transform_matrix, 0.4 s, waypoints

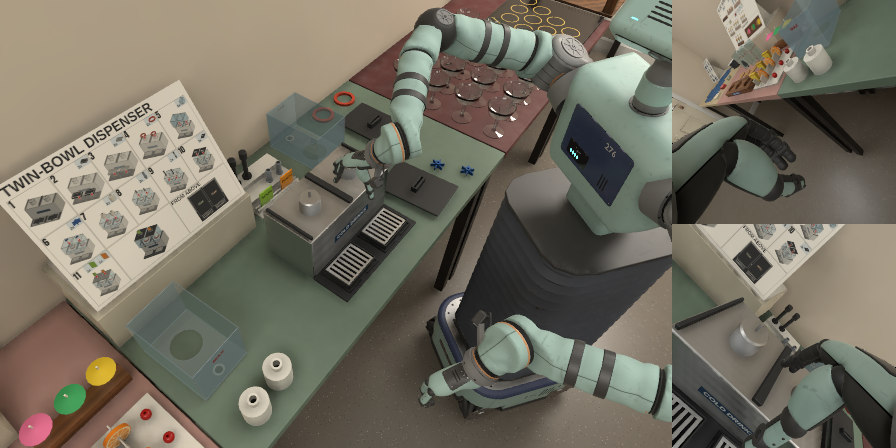R 572 -138 1021, 0 1 -100, 60 -80 -1, 81, tips 13 -9 103, 20 84 106, 5 88 105. L 542 320 923, 0 0 -100, -100 -9 0, 15, tips 13 -25 105, 18 -53 105, 4 -53 105. Base. Camera 806 558 1807, -17 -60 -78, -97 26 1
right matrix: 0.800 0.600 -0.004 0.572 0.600 -0.800 0.011 -0.138 0.003 -0.011 -1.000 1.021; gripper: 0.081; thumb: 0.013 -0.009 0.103; index: 0.020 0.084 0.106; middle: 0.005 0.088 0.105
left matrix: 0.088 -0.996 0.000 0.542 -0.996 -0.088 0.004 0.320 -0.004 -0.001 -1.000 0.923; gripper: 0.015; thumb: 0.013 -0.025 0.105; index: 0.018 -0.053 0.105; middle: 0.004 -0.053 0.105
base: 0.000 0.000 0.000

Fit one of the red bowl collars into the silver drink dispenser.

right matrix: 0.853 0.521 -0.009 0.546 0.521 -0.853 0.004 -0.283 -0.006 -0.008 -1.000 1.027; index: 0.020 0.088 0.104
left matrix: 0.088 -0.996 0.000 0.542 -0.996 -0.088 0.005 0.320 -0.005 -0.001 -1.000 0.923
